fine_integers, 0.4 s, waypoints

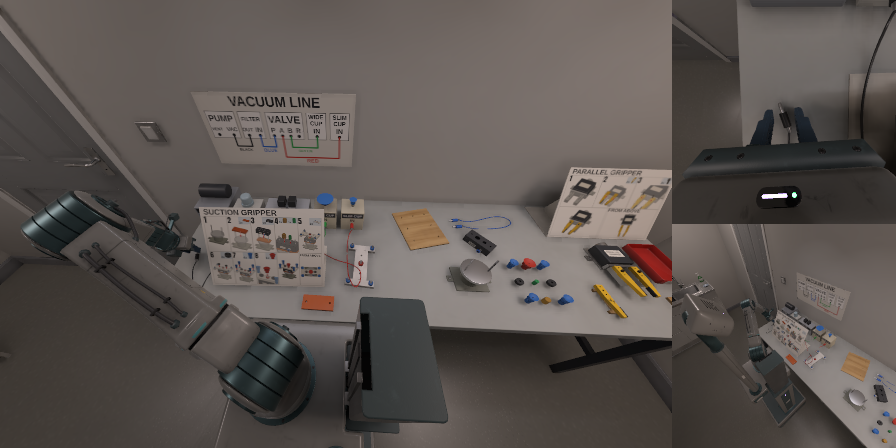R 529 -417 47, -1 -37 -93, -100 -8 4, 30. Base. Head -87 48. Camera -72 71 789, 3 -66 -75, -100 -5 0
52860,-41661,4697,20880,-19177,3619,2966,0,0,0,-15189,8446

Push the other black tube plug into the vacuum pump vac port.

53452,-40231,3677,20848,-19048,4353,2966,0,0,0,-15177,8443
